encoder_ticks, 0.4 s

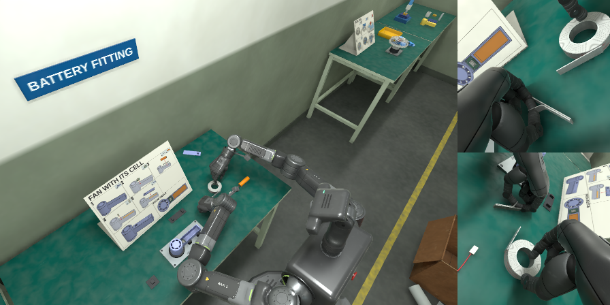R joints 87 18 -66 44 107 -81 -71, 633 -92 49, 0 9 -100, -4 100 9, 14, tips 14 27 124, 15 67 126, 6 45 66, -10 42 58, -22 41 52. L joints 77 23 -75 99 35 -90 76, 560 50 -2, 0 0 -100, -99 -11 0, 0, tips 18 -39 106, 19 -51 108, 7 -45 63, -10 -43 56, -22 -42 51. Torso joints 194. Base. Camera 94 526 1177, 42 -52 -74, -72 -69 8
3037,2257,1300,2553,3265,1122,1239,14,14,27,124,15,67,126,6,45,66,-10,42,58,-22,41,52,2921,2309,1190,3173,2444,1026,2910,0,18,-39,106,19,-51,108,7,-45,63,-10,-43,56,-22,-42,51,194,0,0,2048

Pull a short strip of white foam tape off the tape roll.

3046,2254,1306,2546,3268,1107,1238,13,15,27,124,15,67,126,6,44,74,-10,40,66,-22,40,58,2920,2308,1190,3173,2444,1026,2910,0,18,-44,103,20,-45,104,7,-45,63,-11,-43,56,-22,-42,51,194,0,0,2048
